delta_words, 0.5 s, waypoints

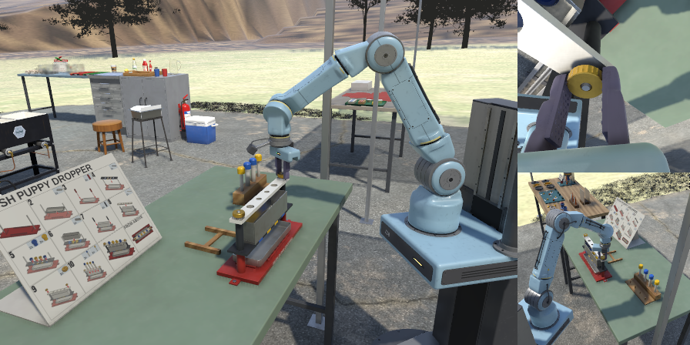R 57 412 1175, 0 100 0, -54 0 84, 29. Camera 596, -1 33 94, 100 2 0

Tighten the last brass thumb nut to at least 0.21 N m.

R left 8 up 2 away 2 ccw 15 open 14
